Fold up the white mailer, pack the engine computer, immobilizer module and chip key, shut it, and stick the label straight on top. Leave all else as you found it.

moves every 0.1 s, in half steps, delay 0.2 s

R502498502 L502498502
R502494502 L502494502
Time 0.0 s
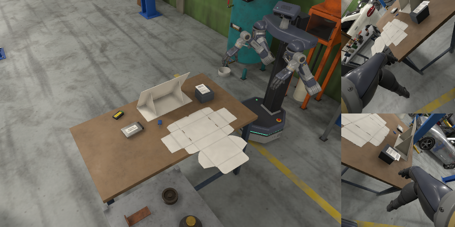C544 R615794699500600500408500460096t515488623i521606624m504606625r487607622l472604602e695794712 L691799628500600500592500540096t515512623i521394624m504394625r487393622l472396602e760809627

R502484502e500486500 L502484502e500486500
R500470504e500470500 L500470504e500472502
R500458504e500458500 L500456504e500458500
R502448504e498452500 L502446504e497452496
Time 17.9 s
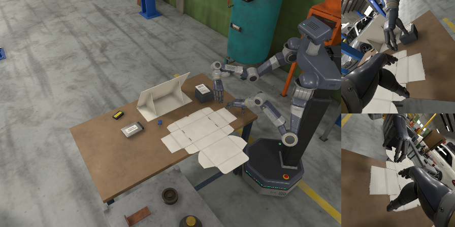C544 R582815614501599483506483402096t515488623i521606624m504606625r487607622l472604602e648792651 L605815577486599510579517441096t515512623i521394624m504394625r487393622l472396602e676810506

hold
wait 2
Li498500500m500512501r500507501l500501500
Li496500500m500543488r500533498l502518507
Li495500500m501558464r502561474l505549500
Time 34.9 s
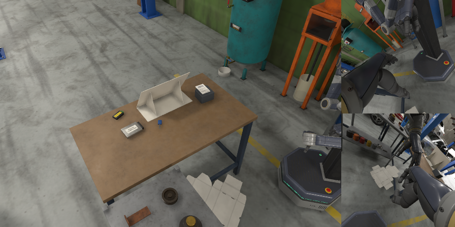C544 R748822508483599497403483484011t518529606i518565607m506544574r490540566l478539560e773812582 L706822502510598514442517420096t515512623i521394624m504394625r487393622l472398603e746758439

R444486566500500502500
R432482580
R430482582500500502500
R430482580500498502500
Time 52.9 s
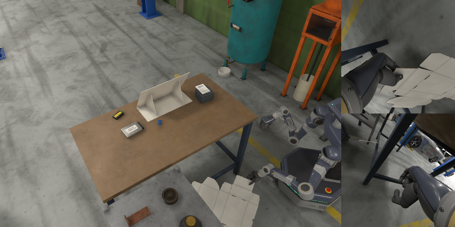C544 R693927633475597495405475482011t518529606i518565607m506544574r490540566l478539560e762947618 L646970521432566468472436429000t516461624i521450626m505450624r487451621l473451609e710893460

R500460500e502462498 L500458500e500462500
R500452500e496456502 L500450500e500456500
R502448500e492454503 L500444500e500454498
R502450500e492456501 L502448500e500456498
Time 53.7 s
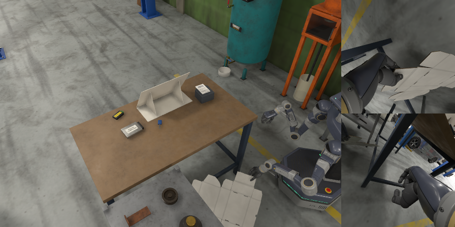C544 R693909634475597495405474482011t518529606i518565607m506544574r490540566l478539560e761929619 L646952521432566467472436429000t516461624i521450625m505450624r487451621l473451609e710875460

R502456500e500458500 L502456500e500458500
R502458500e500458500 L500456500e500458500
R502458500e500460500 L500456500e500460500
R502460500e502460498 L502460500e500462502
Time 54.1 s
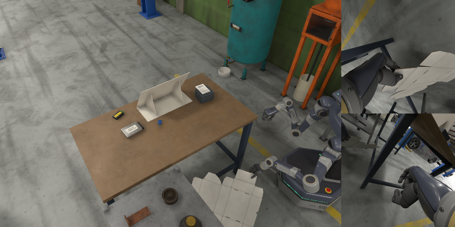C544 R693899633475597495405474482011t518529606i518565607m506544574r490540566l478539560e761920619 L646943521432566467472436429000t516461624i521450625m505450624r487451621l473451609e710866460

R500458500e502460498 L502458500e500460502
R500458500e502458500 L500456500e500458500
R502458502e500458500 L500456500e500458500
R502458502e502460498 L502458500t503463479i498523488m499509495r501505498e500460502
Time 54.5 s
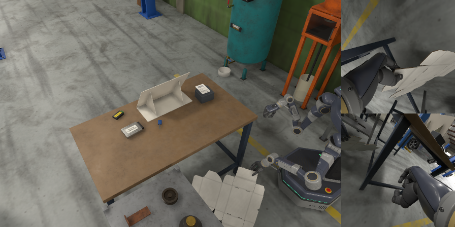C544 R693890633475597495405474482011t518529606i518565607m506544574r490540566l478539560e761911619 L646934521432566467472436429000t516461624i521450626m505450624r487451621l473452609e710857460

R502464500e508462497 L502464500e500464502
R502476500e513472495 L502476500e500474504
L500488502m502507496
hold
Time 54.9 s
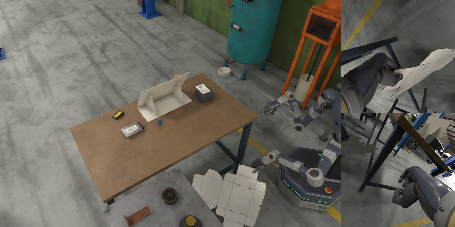C544 R693882634475597495405474482011t518529606i518565607m506544574r490540566l478539560e762903618 L646926521432566467472436429000t515461624i521450626m503450624r487451621l473452609e710849460

hold
hold
L513486475501502494500
L524476455504504486500
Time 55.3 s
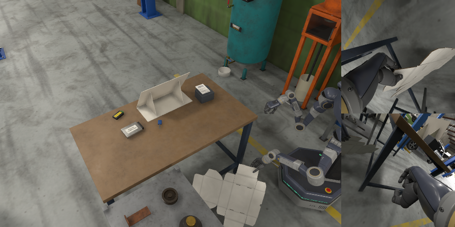C544 R693882634475597495405475482011t518529606i518565607m506544574r490540566l478539560e762903618 L645925521432566467472436429000t515461624i521449626m505450624r487451621l473452609e710849460

L527472445504504482500
L527474445504504480500
L525474445504502480500
L525476445504502480500
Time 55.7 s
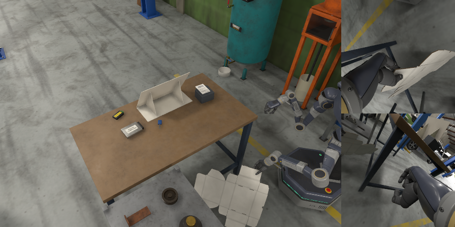C544 R693882634475597495405474482011t518529606i518565607m506544574r490540566l478539560e762903618 L650921512439573471464441428000t515461624i521450626m505450624r487451621l473452609e717844453

L527474445505502478500
L527474445503502478500
L525474447502502480500e516480488
L524472449504502480500
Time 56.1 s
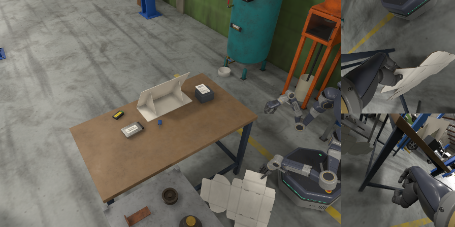C544 R693882634475597495405474482011t518529606i518565607m506544574r490540566l478539560e762903618 L656916500451583475453450427000t515461624i521449626m505450624r487452621l473452609e724842447

L525470447505502478500
L525470447505502478500
L524470449505502478500
L524470449503502478500
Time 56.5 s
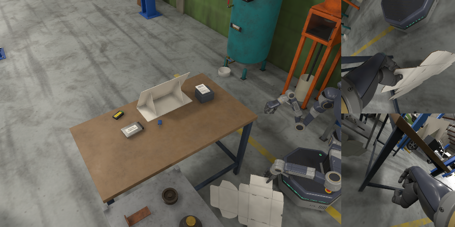C544 R693882634475597495405474482011t518529606i518565607m506544574r490540566l478539560e763902618 L662911488464591479445461426000t515461624i521449626m505450624r487452621l473452609e728838445

R502498500 L522464454503504476500e492480503
L521458460505504476500e487474505
L522454464504502484500
L522454466501500492500
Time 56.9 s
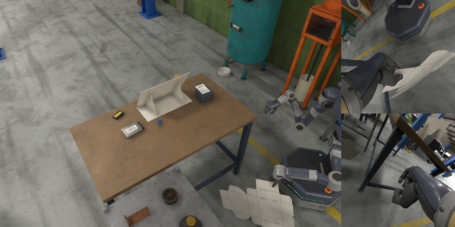C544 R693882633475597495405474482011t518529606i518565607m506544574r490540566l478539560e763902618 L667904477480596483437474427000t515461624i521449626m505450624r487452621l473452609e728834445

L515470480
L505490493
hold
L502498502
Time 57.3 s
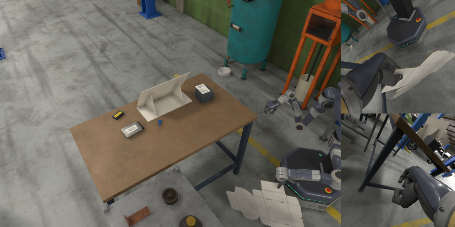C544 R693882633475597495405474482011t518529606i518565607m506544574r490540566l478539560e762902618 L671897472485598485436479427000t515461624i521449626m505450624r487452621l473452609e730832443

hold
R502496500 L502494500
R502490500e502490500 L502488500e496488503
R502482502e504482498 L502480502e496478503
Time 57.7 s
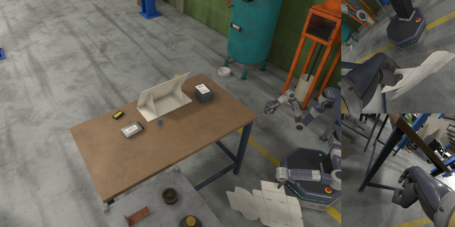C544 R693882633475597495405475482011t518529606i518565607m506544574r490540566l478539560e762902618 L671897472485598485435479427000t515461624i521449626m505450624r487452621l473452609e730832443

R502476502e502476498 L502474502e496474503
R502472500e500472498 L502470502e496472502
R502466500e500466500 L502464500e496466502
R502460500e500462500 L502458500e496462502
